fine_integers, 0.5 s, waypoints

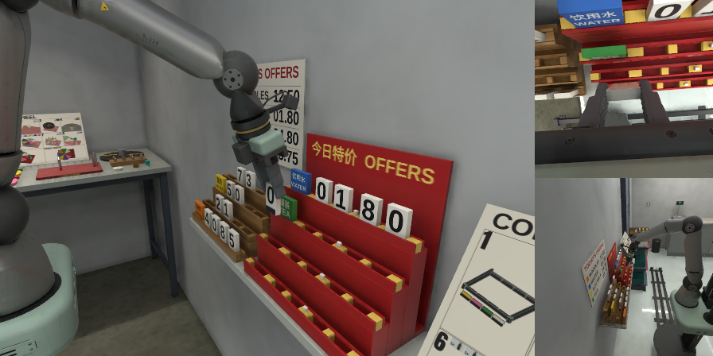R 504 -181 211, 33 1 -94, 1 -100 0, 35. Base. Camera 184 -683 408, 50 82 -28, 85 -52 0
50378,-18102,21141,-30906,-137,-5313,3494,0,0,0

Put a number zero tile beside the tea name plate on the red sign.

55330,-23157,19672,-30952,-90,-5465,2596,2,12,0
